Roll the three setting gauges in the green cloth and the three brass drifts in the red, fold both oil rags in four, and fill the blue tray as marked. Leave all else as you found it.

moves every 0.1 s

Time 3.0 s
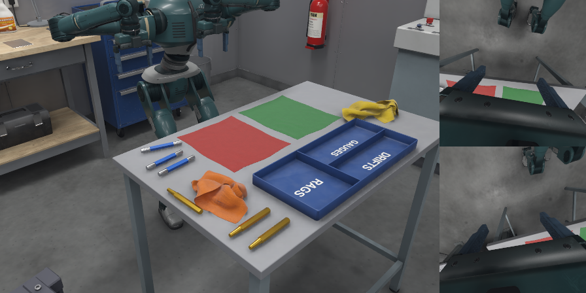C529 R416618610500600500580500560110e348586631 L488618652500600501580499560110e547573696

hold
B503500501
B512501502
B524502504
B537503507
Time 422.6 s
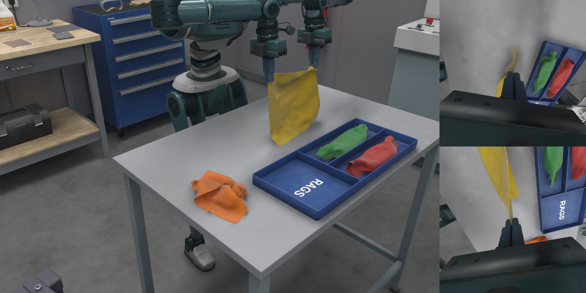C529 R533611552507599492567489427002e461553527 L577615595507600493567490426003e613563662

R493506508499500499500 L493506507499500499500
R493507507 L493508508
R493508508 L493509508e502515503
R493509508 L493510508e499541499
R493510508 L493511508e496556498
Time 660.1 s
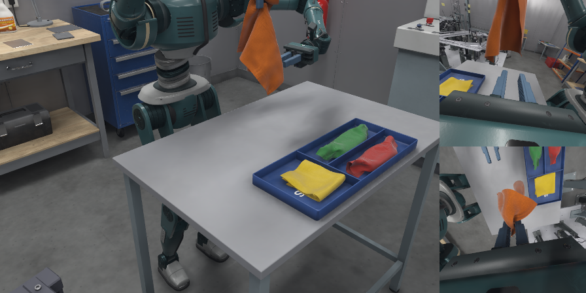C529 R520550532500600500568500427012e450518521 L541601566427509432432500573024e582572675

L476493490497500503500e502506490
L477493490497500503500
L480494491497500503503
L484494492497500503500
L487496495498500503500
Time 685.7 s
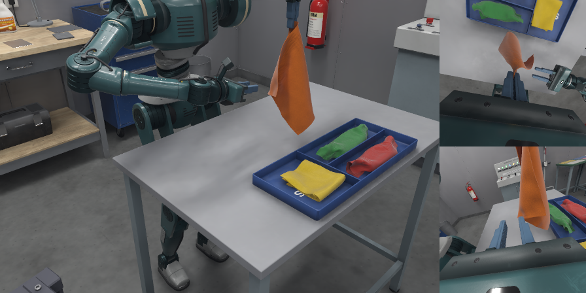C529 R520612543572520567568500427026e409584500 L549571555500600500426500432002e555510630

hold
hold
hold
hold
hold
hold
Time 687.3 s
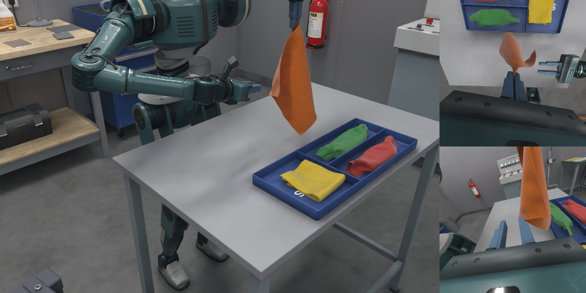C529 R522611543568523570572500430026e412583499 L552571556501600500414500450002e558512631

R503500500 L502500501500510500500
R503500499499498500500 L503500501500510500500
R503499499499497501500e507495498 L503500502500509500500
R503499500499497501500e508495498 L503499501500509500500
R503499500e507495498 L503500501500510500500
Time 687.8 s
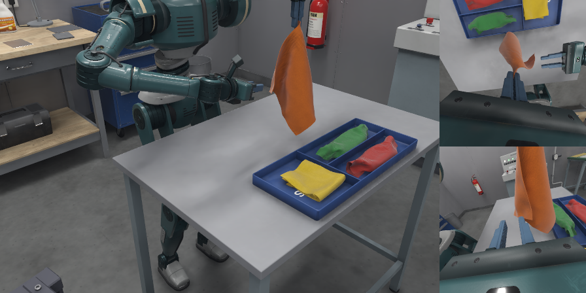C529 R524611543564525572575500434026e416581498 L553571557500600500406500465002e560513632

R503500500499498500500e506498499 L503500501500510500500
R503499499499497501500 L503500501500509500500
R503499499 L503500501500509500500
R503500499499498501500 L503501502500509500500
R503500499499498501500 L503500502500510500500
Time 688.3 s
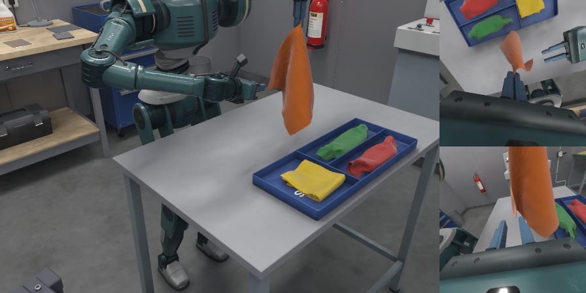C529 R525611542561526575577500437026e419580498 L555572558500600500402500481002e562515633

R503499499499498501500 L503499501500509499500
R503499500500498500500 L503500501500508499500
R502499500500498500500 L502500501500508500500
R502500500499498500500 L502500501500507500500
R502500499499498501500 L502500501500506500500
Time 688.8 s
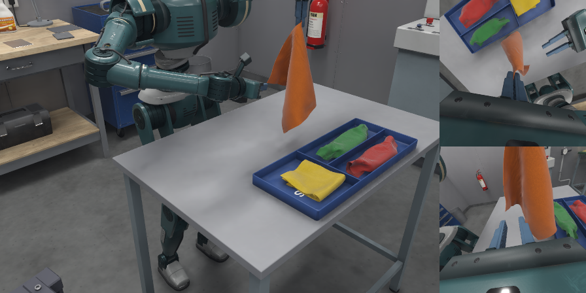C529 R527611542558528576580499439026e422579498 L556571558500600500400500496002e563516633

L502500501500505500500
R501500500 L501500500500504500500
R501500500500499500500 L501500500500503500500
L501500500500502500500
L501500501500501500500
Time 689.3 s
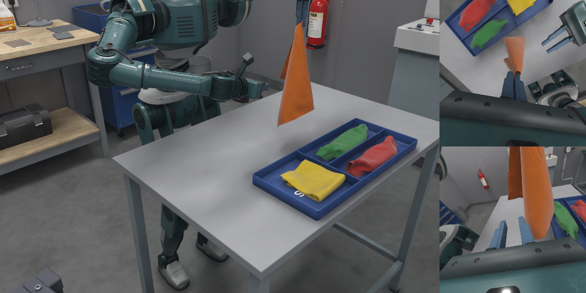C529 R527611542556528578581500441026e424579498 L557571558500600500400500503002e564517634

hold
hold
hold
hold
hold
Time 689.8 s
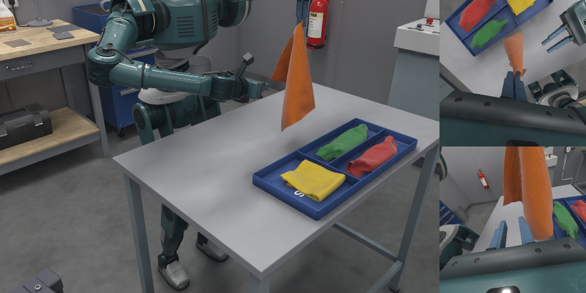C529 R527611542557528577581500441026e424579498 L557571559500600500400500503002e564517634

hold
hold
hold
hold
hold
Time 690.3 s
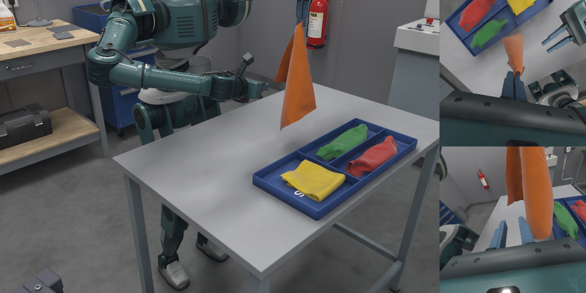C529 R527611542557528577581500441026e424579498 L557571559500600500400500503002e564517634

hold
hold
hold
hold
hold
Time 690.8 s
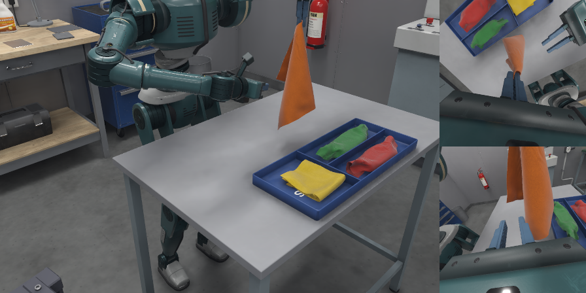C529 R527611542557528577581500441026e424579498 L557571559500600500400500503002e564517634

hold
hold
hold
hold
hold
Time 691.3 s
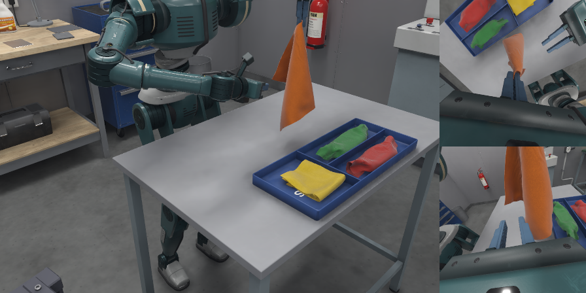C529 R527611542557528577581500441026e424579498 L557571559500600500400500503002e564517634

hold
hold
hold
hold
hold
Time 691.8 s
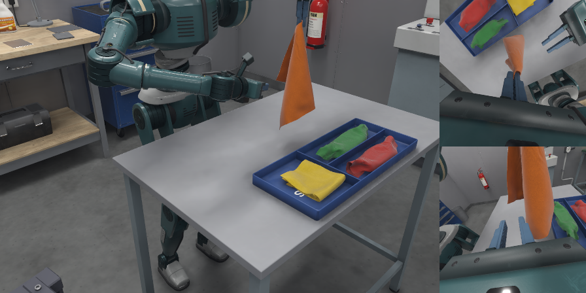C529 R527611542557528577581500441026e424579498 L557571559500600500400500503002e564517634

hold
hold
hold
hold
hold
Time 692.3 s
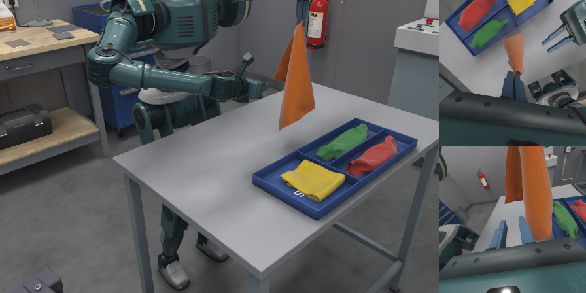C529 R527611542557528577581500441026e424579498 L557571559500600500400500503002e564517634

hold
hold
hold
hold
hold
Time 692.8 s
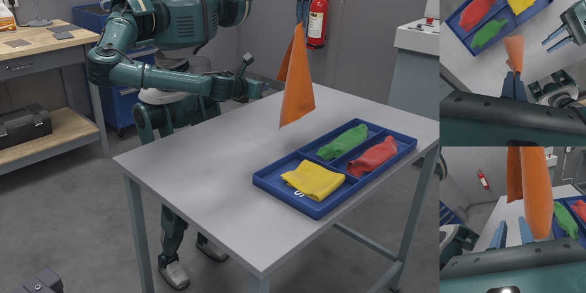C529 R527611542557528577581500441026e424579498 L557571559500600500400500503002e564517634

hold
hold
hold
hold
hold
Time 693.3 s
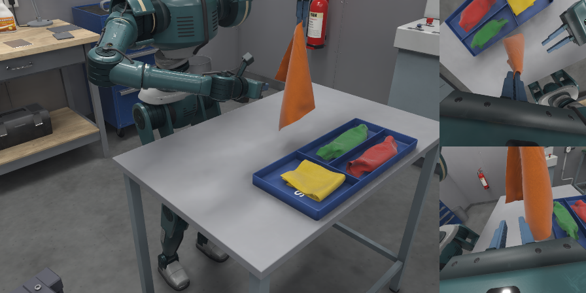C529 R527611542557528577581500441026e424579498 L557571559500600500400500503002e564517634

hold
hold
hold
hold
hold
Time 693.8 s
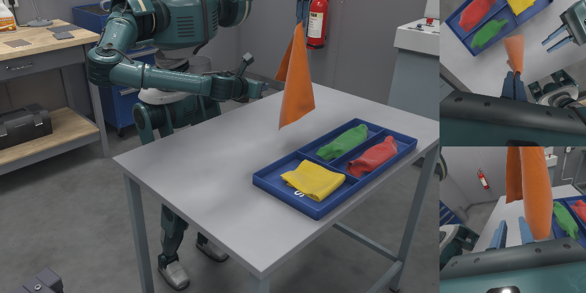C529 R527611542557528577581500441026e424579498 L557571559500600500400500503002e564517634

hold
hold
hold
hold
hold
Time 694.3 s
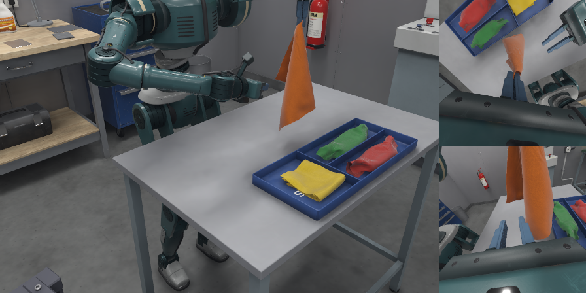C529 R527611542557528577581500441026e424579498 L557571559500600500400500503002e564517634

hold
hold
hold
hold
hold
L500500499
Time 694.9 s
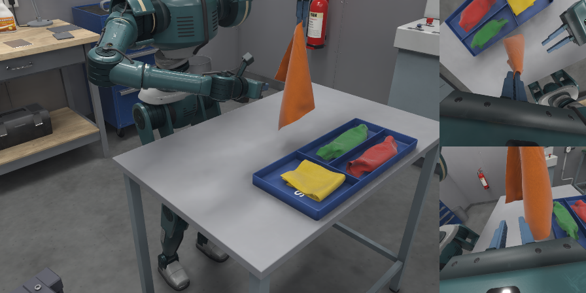C529 R527611542557528577581500441026e424579498 L557571559500600500400500503002e564517634

R500500500500501500500
R500500501500502500500 L500500499500499500500
R500500501500503499500 L500500499500498500500
R500501501500503499500 L500500499500497500500
R500501501501503499500 L500500498500497500500
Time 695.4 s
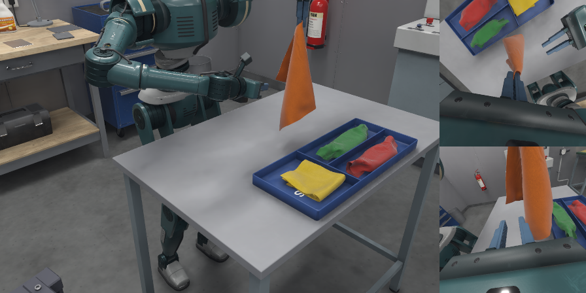C529 R527611542560528575578499438026e422579498 L557572558500600500400500500002e564517633

R500501501501504499500 L501499498500497500500
R500500501501505499500 L501500498500496500500
R500500501501505499500 L500500498500495500500
R500501502501506499500 L500500497500495500500
R500502502501506498500 L500500497500494500500
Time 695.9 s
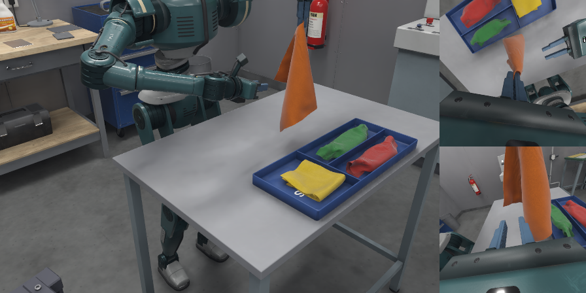C529 R527611543567525570572499431026e419581498 L557571557500600500400500492002e563517632

R499502502501507498500 L500500497500494500500
R499501501501507499500 L500500497500494500500
R500500502501507499500 L500499497500494500500
R500501502501507498500 L501500497500493500500e495497498
R500501502501508498500 L501500496499493500500
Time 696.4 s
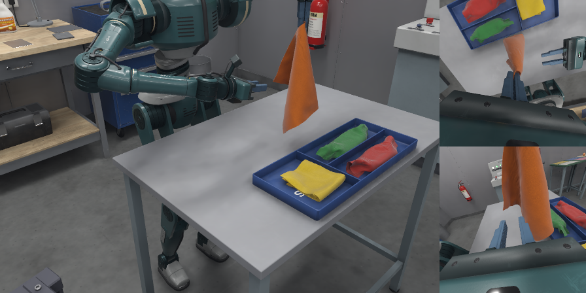C529 R527612544576522561563498422026e414583499 L557572555500600500402500480002e562516631

R499501502501508498500 L500500496499494500500
R499501502501507498500 L500499497500494500500
R500502502502507498500 L501500497500494501500
R500501501502507498500 L501500496500493501500
R499501502501507498500 L501500496500493500500
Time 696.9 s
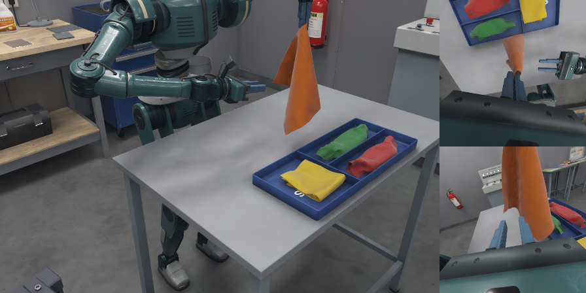C529 R527612545584517551552498415026e410587500 L558571553500600500405499469002e561516629

R499501501501507498500 L500500497500494500500
R499501501501507499500 L500500497500494500500
R500501502501507499500 L500500497500493500500
R500501502501507498500 L501500497500493500500
R499501502502507498500 L501500497500494500500
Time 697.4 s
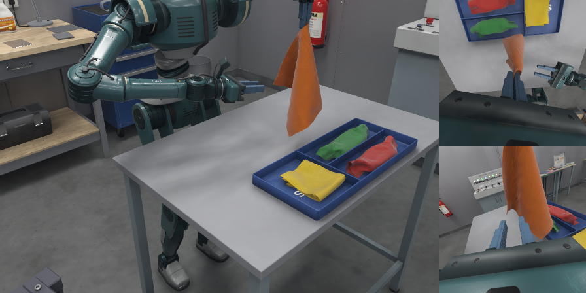C529 R527613546591514540541498409026e407592502 L558571552500600500409500458002e559515627

R499501501502507498500 L500500497500494500500
R499501501501506498500 L500500497500495500500
R499501501501506499500 L500500497500495500500
R499500501501505499500 L501500498500495500500
R500500501501505499500 L500500498500496500500
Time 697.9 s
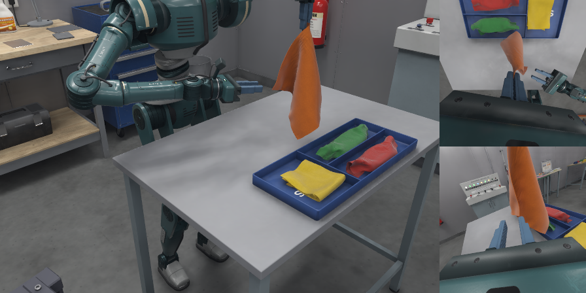C529 R526613546595511530531499405026e404598505 L558571550500600500413500450002e559515626

R500501501500504499500 L500500498500497500500
R500500501500503499500 L500500499500497500500
R500500500500502499500 L501500499
R500501500501502500500 L500499499500498500500
hold
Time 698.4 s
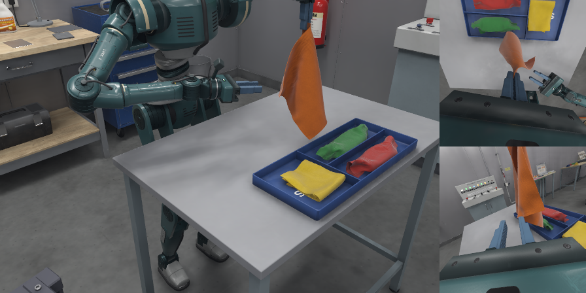C529 R526614547596510526526500403026e404601507 L558571550500600500416500446002e558515625

R499500500500501500500
hold
hold
hold
hold
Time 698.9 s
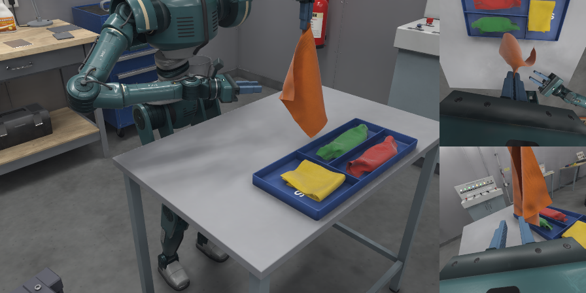C529 R526614547596510525525500403026e403601507 L558571550500600500416500446002e558515625

hold
hold
hold
hold
hold
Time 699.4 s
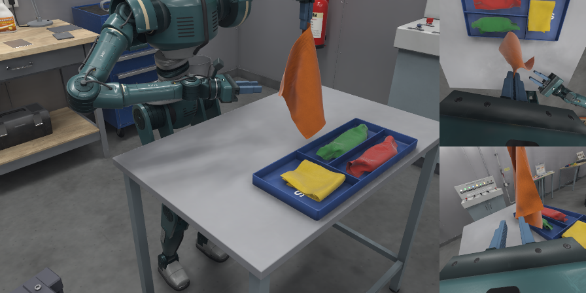C529 R526614547596510525525500403026e403601507 L558571550500600500416500446002e558515625

hold
hold
hold
hold
hold
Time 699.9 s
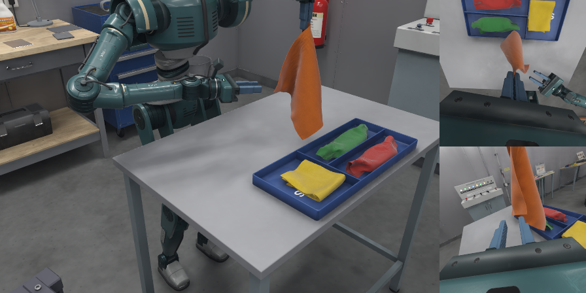C529 R526614547596510525525500403026e403601507 L558571550500600500416500446002e558515625

hold
hold
hold
hold
hold
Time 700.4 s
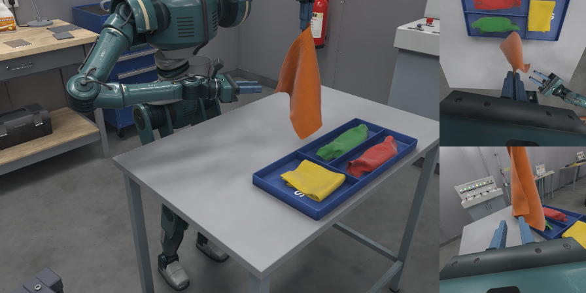C529 R526614547596510525525500403026e403601507 L558571550500600500416500446002e558515625

hold
hold
hold
hold
hold
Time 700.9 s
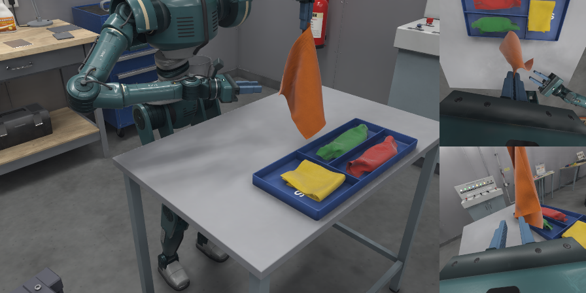C529 R526614547596510525526500403026e403601507 L558571550500600500416500446002e558515625

hold
hold
hold
hold
hold
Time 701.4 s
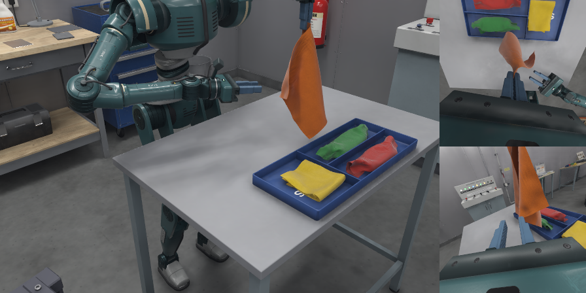C529 R526614547596510525526500403026e403601507 L558571550500600500416500446002e558515625

hold
hold
hold
hold
hold
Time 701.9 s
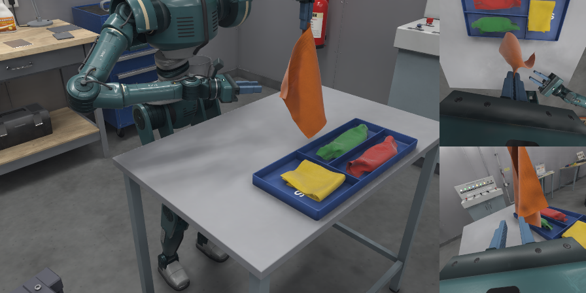C529 R526614547596510525526500403026e403601507 L558571550500600500416500446002e558515625

hold
hold
hold
hold
hold
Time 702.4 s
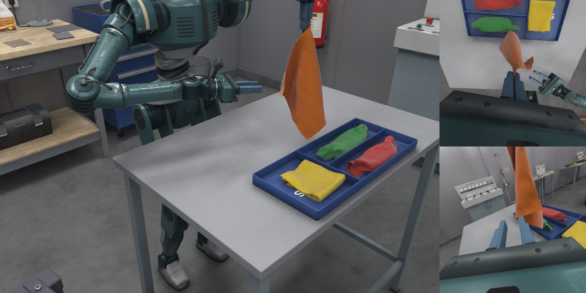C529 R526614547596510525526500403026e403601507 L558571550500600500416500446002e558515625

hold
hold
hold
hold
hold
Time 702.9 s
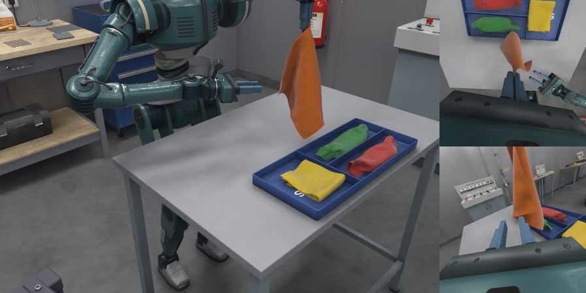C529 R526614547596510525526500403026e403601507 L558571550500600500416500446002e558515625

hold
hold
hold
hold
hold
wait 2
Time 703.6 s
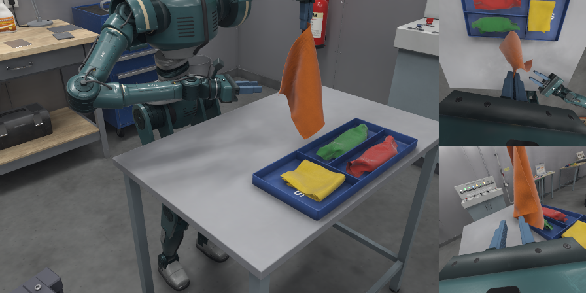C529 R526614547596510525525500403026e403601507 L558571550500600500416500446002e558515625

hold
hold
hold
hold
hold
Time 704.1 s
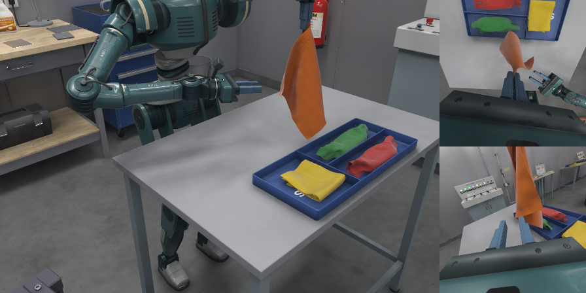C529 R526614547596510525526500403026e403601507 L558571550500600500416500446002e558515625

hold
hold
hold
hold
hold
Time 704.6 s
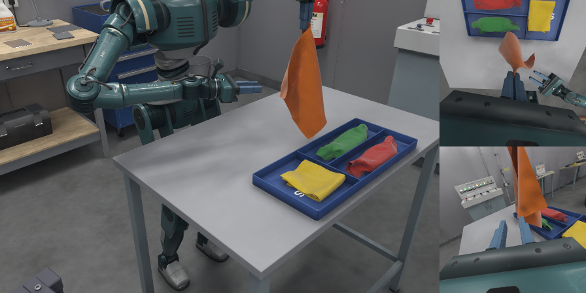C529 R526614547596510525526500403026e403601507 L558571550500600500416500446002e558515625

hold
hold
hold
hold
hold
hold
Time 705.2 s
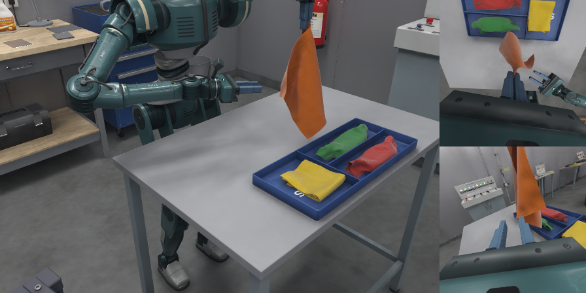C529 R526614547596510525526500403026e403601507 L558571550500600500416500446002e558515625

hold
hold
hold
hold
hold
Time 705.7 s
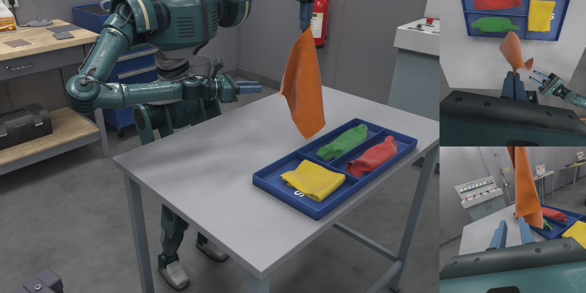C529 R526614547596510525525500403026e403601507 L558571550500600500416500446002e558515625

hold
hold
hold
hold
hold
R500500499500499500500
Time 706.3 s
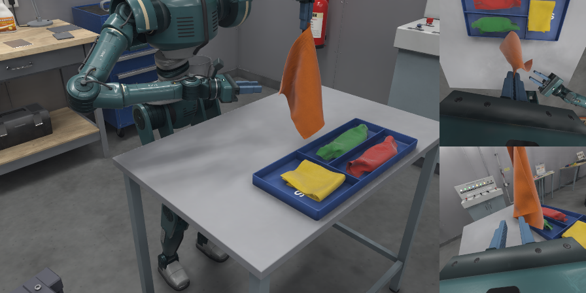C529 R526614547596510525526500403026e403601507 L558571550500600500416500446002e558515625

R499499496500497500500
R498499492499494501500
R496498490499491501500
R496498488499488502500
R496498486499487502503
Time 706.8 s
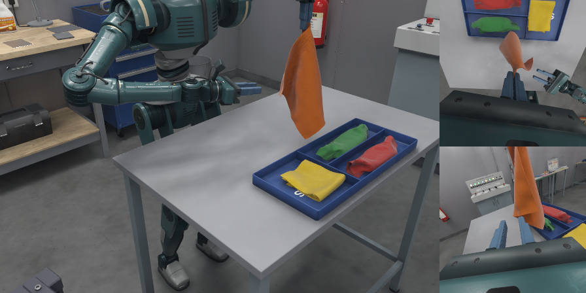C529 R524613542591512539540499408026e402595505 L558571550500600500416500446002e558515625

R497498485499486502500e506480491
R498498486499486503503e509481491
R500497486499486502500
R501499489499486502500
R503499490499486502500
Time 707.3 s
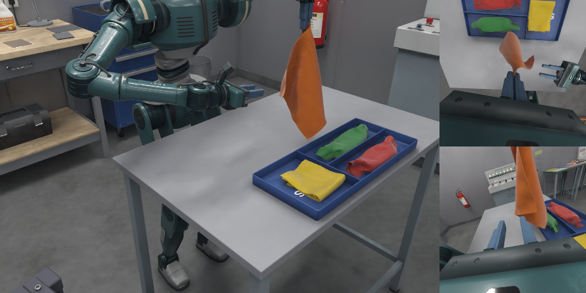C529 R524612535578516560561500421031e407588501 L558571550500600500416500446002e558515625

R505499490498486503500
R507500491498486502500
R508500492498486501503
R509500492498487501500
R509500491498487501500
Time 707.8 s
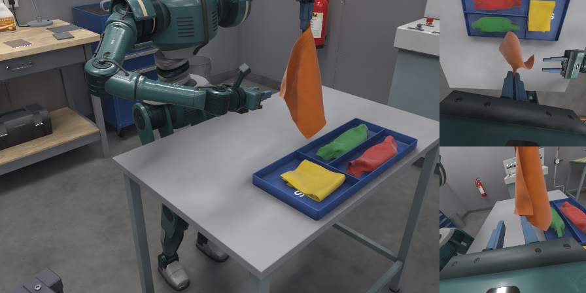C529 R528611530561521577579500438034e421587499 L558571550500600500416500446002e558515625

R510501491498486501500
R511501491498486501500
R512500492498486501500
R513500492498487501500
R514500492498487501500
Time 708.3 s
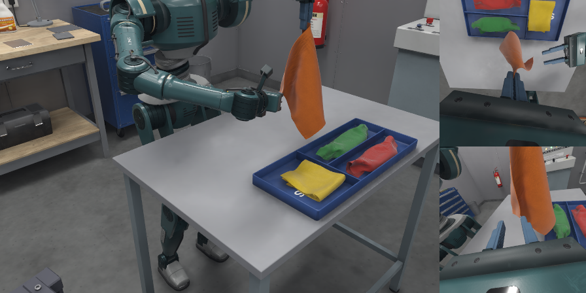C529 R534612525539525589591500459034e441586501 L558571550500600500416500446002e558515625

R513501493499488501500
R511501495499490500500
R509501496499493500500
R506500498499495500500 L500500500
R504500499
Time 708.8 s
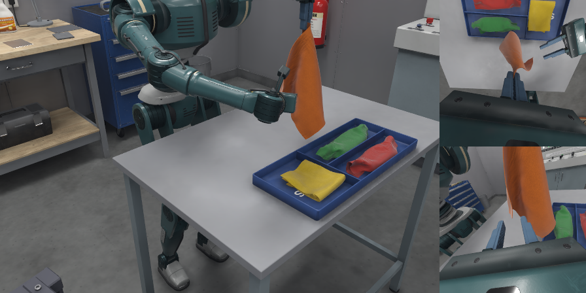C529 R538612523526526593596500473034e459585507 L558571550500600500416500446002e558515625

R502500499
hold
hold
hold
hold
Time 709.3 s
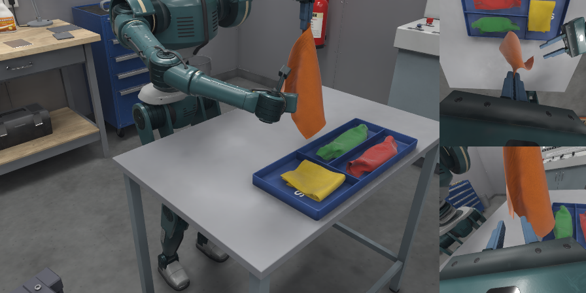C529 R539612523526526593596500473034e461584508 L558571550500600500416500446002e558515625

hold
hold
hold
hold
R501501502
R501501503
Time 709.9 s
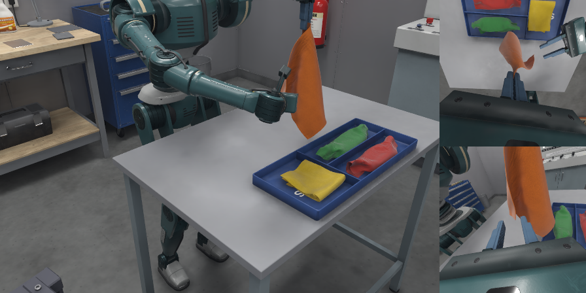C529 R539612523526526593596500473034e460585508 L558571550500600500416500446002e558515625

R502502507
R503503510
R504504513
R505504513500499500497
R505504513
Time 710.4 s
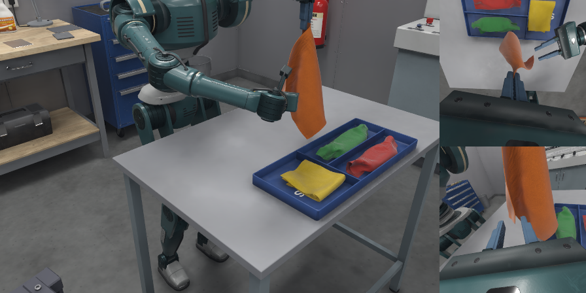C529 R541613528525526593596500474034e460586508 L558571550500600500416500446002e558515625

R505504513
R503504511
R502503508e499498499
R502501505
R502500503
